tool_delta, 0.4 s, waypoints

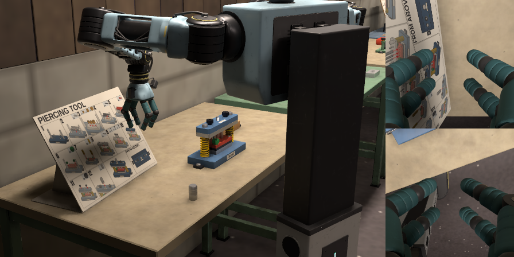R 213 356 1719, 0 100 0, 79 0 61, 24, tips 19 -21 130, 19 19 130, -19 19 130, -19 -19 130. L -169 475 1568, 0 100 0, 85 0 -53, 34, tips 18 25 131, 19 -25 131, -19 -25 131, -19 25 131. Base. Camera 665, 0 30 95, 100 1 0

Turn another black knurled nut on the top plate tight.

R622485603500500500506t500498501i500504501m500504501r500497501 L500499500500500500499t500500500i500501500m500501499r500499500 B500500500
